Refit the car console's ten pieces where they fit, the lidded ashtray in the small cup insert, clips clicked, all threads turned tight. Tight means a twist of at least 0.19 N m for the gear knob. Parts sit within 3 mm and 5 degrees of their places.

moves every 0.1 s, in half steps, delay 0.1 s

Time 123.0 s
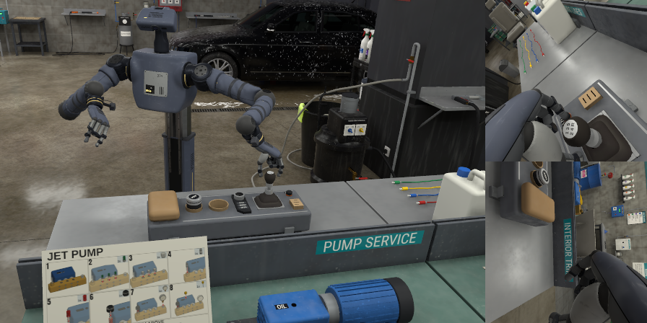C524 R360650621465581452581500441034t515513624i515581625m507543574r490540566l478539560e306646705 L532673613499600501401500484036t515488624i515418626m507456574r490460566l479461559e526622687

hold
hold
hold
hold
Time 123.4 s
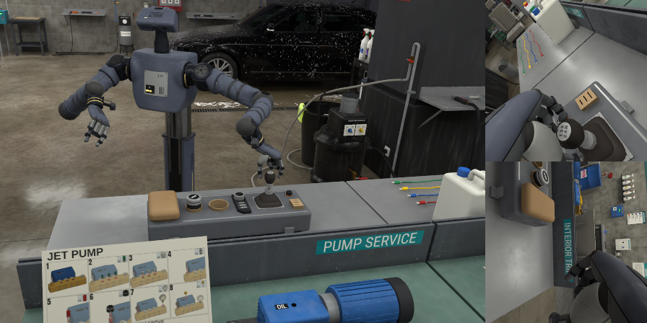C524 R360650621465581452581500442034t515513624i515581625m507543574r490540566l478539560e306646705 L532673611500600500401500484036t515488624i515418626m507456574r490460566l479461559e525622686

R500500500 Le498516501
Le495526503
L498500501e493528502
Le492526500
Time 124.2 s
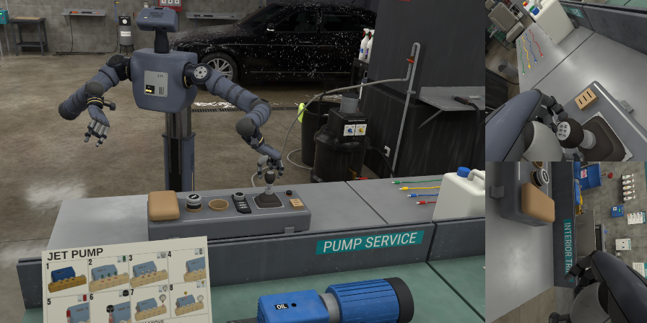C524 R360650621465581452581500441034t515513624i515581625m507543574r490540566l478539560e306646705 L532674611499600500401499484036t515488624i515418625m507456574r490460566l479461559e523630686

hold
hold
L502500500t500496500i500503500
L501500502499500498500t500494500i500505500
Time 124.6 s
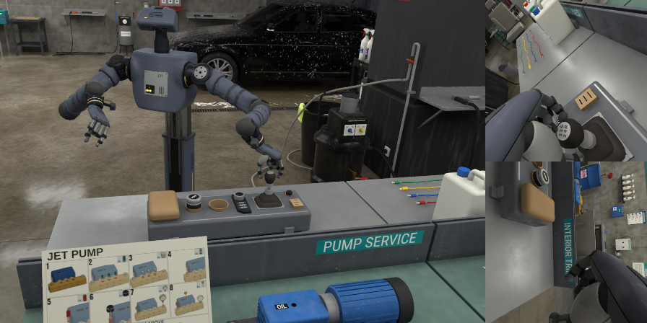C524 R360650621465581452581500442034t515513624i515581625m507543574r490540566l478539560e306646705 L532674611499600500401500484036t515488624i515418626m507456574r490460566l479461559e523631686

Li500505500
Lt500496500i500505500
Lt500497500i500505500
Lt500497500i500505500
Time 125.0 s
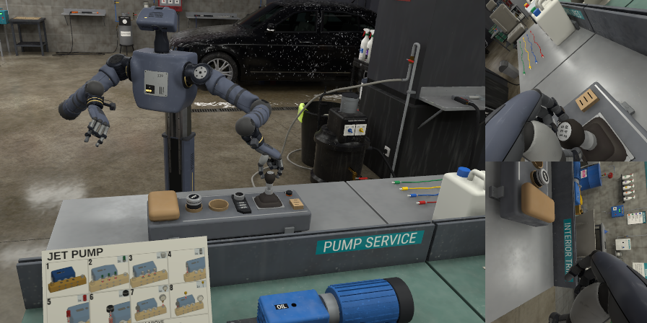C524 R360650621465581452581500441034t515513624i515581625m507543574r490540566l478539560e306646705 L533674612501600500401501484026t515482624i515425626m507456574r490460566l479461559e523631687

Lt500501500i500505500
L500500500500506500500t500496499i500505499
L502500500500538500500t501484497i502516496m500500498r500500498l500499498
L502500500500572500500t502473493i503525492m500500497r500500497l501500497
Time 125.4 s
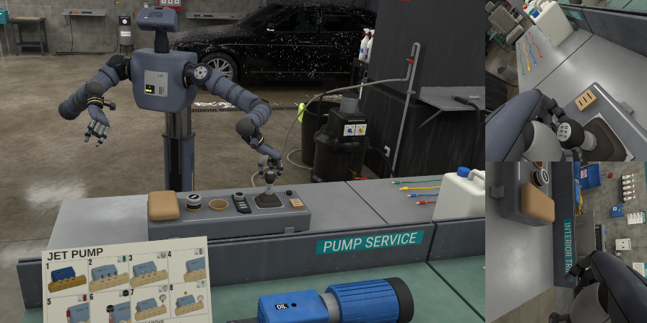C524 R360650621465581452581500442034t515513624i515581625m507543574r490540566l478539560e306646705 L533674611501600500400501496024t516481624i515428625m507456573r490460565l478461559e526629690

L500498500500588500500t501471492i504527491m500500497r500500497l501499497
L500498500500590500500t499470492m500500497r500500497l501499497
L498498500500582500500m500500497r500500497
L498498500500570500500t494472492i505527491m500500497r500500497l500500498e508384527
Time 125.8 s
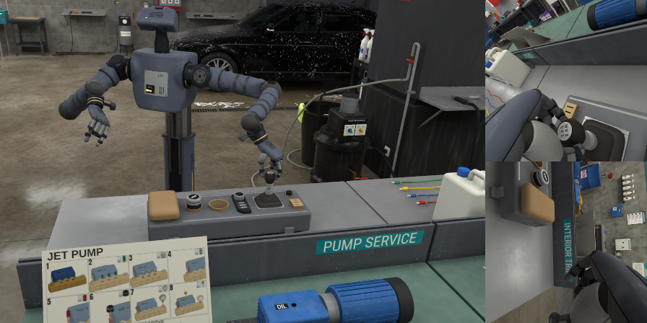C524 R361649621465581452581500442034t515513624i515581625m507543574r490540566l478539560e306646705 L533674612501600500417501556022t523479624i514428625m507456569r490460561l479460555e534606701

L498498500500544502500t491473492i505528491m500500497r500499497l500500498
hold
Lt487474492m500500497r500499497l500499498
L498498500
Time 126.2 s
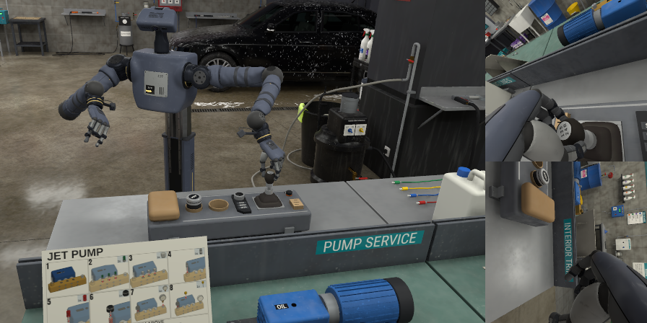C524 R360650621465581452581500441034t515513624i515581625m507543574r490540566l478539560e306646705 L533674612500600500428500570021t525478624i514428625m507456566r490459558l479460553e534598703

Lt494481495i504522494
L498500500500504500500t496493499i501508499m500500501r500500501l500500501
Lt500501500i500499500m500500502
Lt499502500i500498500l500501501
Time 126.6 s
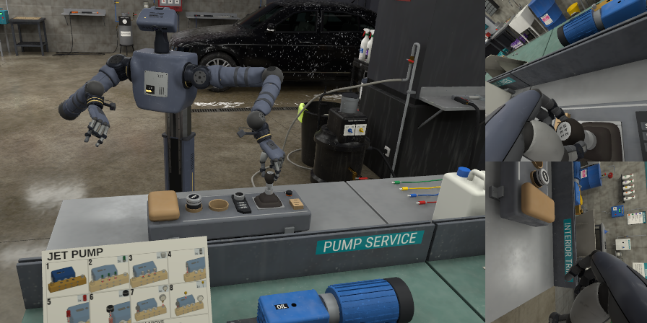C524 R360650621465581452581500442034t515513624i515581625m507543574r490540566l478539560e306646705 L533674612500600500429500570022t525479624i514427625m507456565r490459557l478459552e535598703

L500490500t499503500i500497500
L500456500t499504500i500497500
L500418500t496507500i501493500m500500504r500500503l501501502
L500392502t493506500i501495500m500500506r500500504l501501504
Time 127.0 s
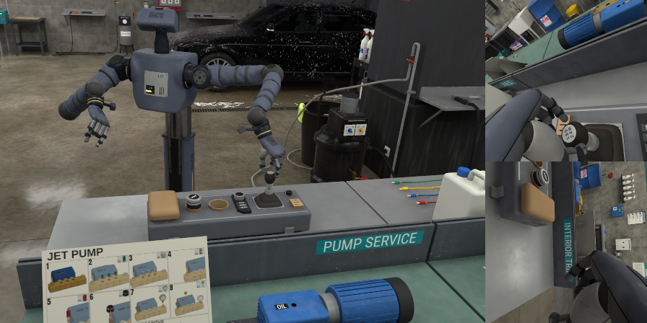C524 R361650621465581452581500441034t515513624i515581625m507543574r490540566l478539560e306646705 L533668611500600500429500571028t524482624i514423625m507456566r490459558l478460553e534595704

L500384502t493504500m500500506r500501503
L500396502t495501500r500500502l500500503
L500420500t497500500m499500502r500500502
L500456500r500500502l500500502
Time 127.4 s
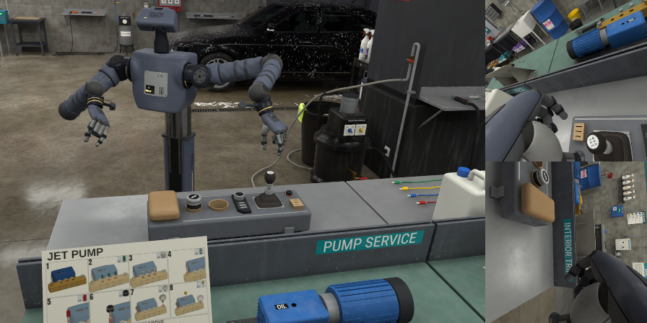C524 R360650621465581452581500441034t515513624i515581625m507543574r490540566l478539560e306646705 L532644612500600500429500571035t517487624i515419625m507456573r490459562l478461557e533585708

Lm500500501r500500502
Lt499500500r500500502l501500501
hold
hold
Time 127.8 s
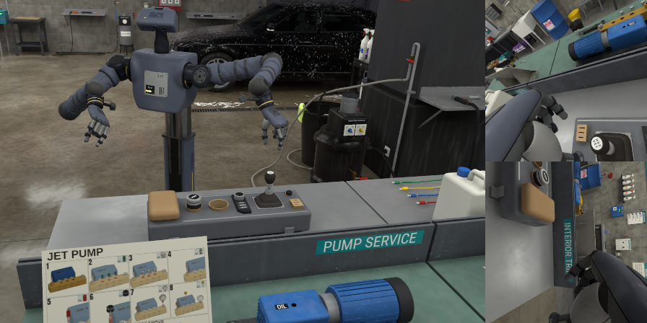C524 R360650621465581452581500442034t515513624i515581625m507543574r490540566l478539560e306646705 L533641612500600500429500571034t515487624i515419625m506456574r490459565l479461559e533584708

hold
hold
hold
hold
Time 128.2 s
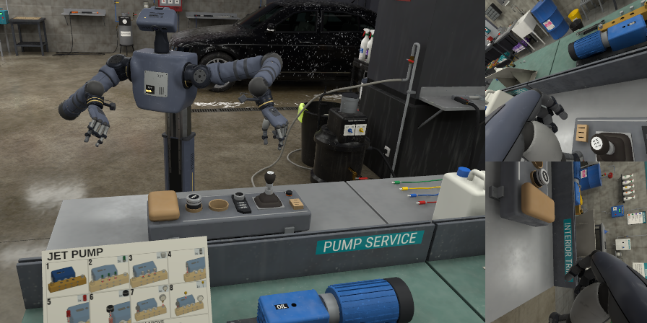C524 R360650621465581452581500442034t515513624i515581625m507543574r490540566l478539560e306646705 L533641612500600500429500571034t515487624i515419625m506456574r490459565l479461559e533584708

hold
hold
hold
hold
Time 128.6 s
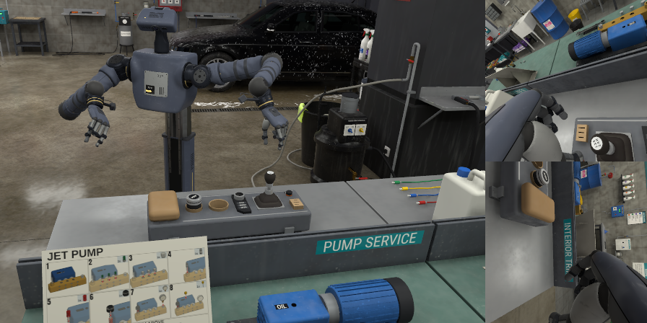C524 R360650621465581452581500442034t515513624i515581625m507543574r490540566l478539560e306646705 L533641612500600500429500571034t515487624i515419625m506456574r490459565l479461559e533584708

done
